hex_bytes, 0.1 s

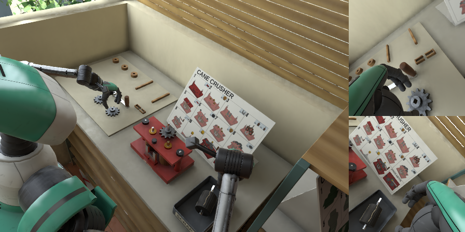R 195 588 390, 0 100 0, 52 1 86, 44, tips 15 17 124, 23 76 126, 6 77 126, -10 40 66, -21 39 59. L -223 777 885, 0 100 -2, -65 -1 -76, 44, tips 15 -17 124, 24 -76 125, 6 -76 125, -10 -40 66, -21 -39 60. Base. Camera 846, 6 68 73, 100 -9 0

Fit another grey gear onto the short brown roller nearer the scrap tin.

8008008008008008008938008008008008008008008008008008008008008008007E67EF8767FF800847A0D8017E180080082180080081A800800800800800800800800800800
